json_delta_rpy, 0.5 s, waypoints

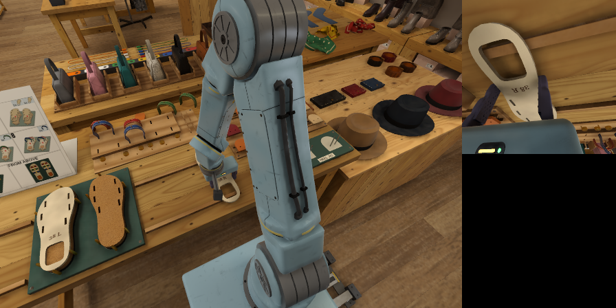R 383 35 12, 0 0 -100, 0 100 0, 67. Base. Camera 9 151 625, 58 -28 -77, -43 -90 0

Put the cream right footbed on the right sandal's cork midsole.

{"arm": {"position": {"x": -0.1, "y": 15.2, "z": 21.0}, "grip": 0.80}, "base": {"forward": 0.0, "left": 0.1, "turn_left": 0.0}}
